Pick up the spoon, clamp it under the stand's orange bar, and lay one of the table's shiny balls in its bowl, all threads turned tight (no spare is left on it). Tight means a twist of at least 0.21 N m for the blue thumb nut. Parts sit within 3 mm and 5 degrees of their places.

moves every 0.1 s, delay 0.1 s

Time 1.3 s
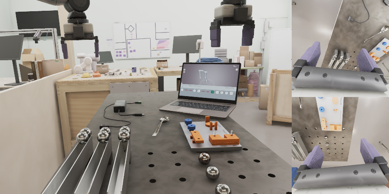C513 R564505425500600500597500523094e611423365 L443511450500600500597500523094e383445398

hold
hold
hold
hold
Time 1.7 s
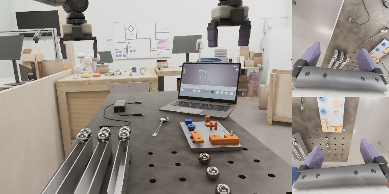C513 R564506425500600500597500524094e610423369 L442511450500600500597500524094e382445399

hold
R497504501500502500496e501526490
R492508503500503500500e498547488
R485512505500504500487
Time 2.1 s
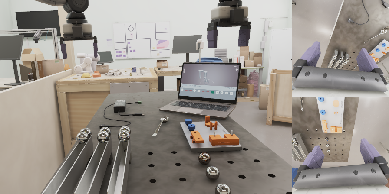C513 R563507426500600500598500522094e610426367 L443511451500600500597500524094e382445399

R478519510500506500500
R468529512500509500481
R461534514500511500500
R459534516500512500489
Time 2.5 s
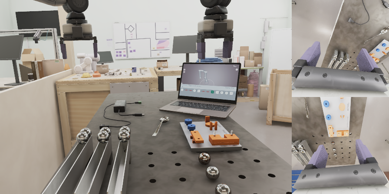C513 R552516430500600500599500511072e604453366 L442511450500600500597500524094e382445399

R460535517500512500500
R460535516501512500490
R461535515501512500500
R460535515500512500490
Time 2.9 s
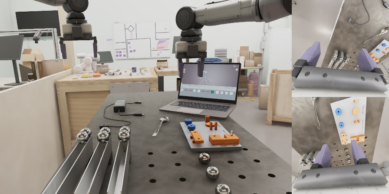C513 R535531437500600500600500494053e588476373 L442511450500600500597500524094e382445399

R460535516500512500500
R461535516501511500491
R464539514501511500500
R469541512500510500497
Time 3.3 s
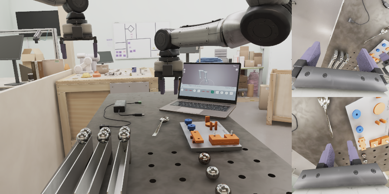C513 R518546443500600500597500477035e569489378 L442511450500600500597500524094e382445399

R477544509500507500500
R485545506501504500500
R494537502501502500500
R499525500
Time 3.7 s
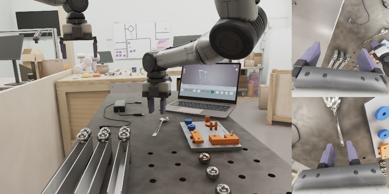C513 R509563447500600499595500468032e553497381 L442511451500600500597500524094e382445399

R502513500
hold
hold
hold
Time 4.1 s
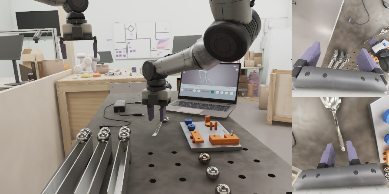C513 R509570447500600500595500467032e550498381 L442511450500600500597500524094e382445399

hold
R502506504
R503512508500500500497
R503517508
R503519506
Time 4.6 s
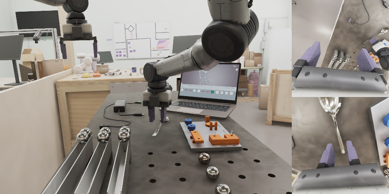C513 R509572448500600500595500467032e548498382 L442511450500600500597500524094e382445399

R502518503
R500514501500500500497
R500508500
hold
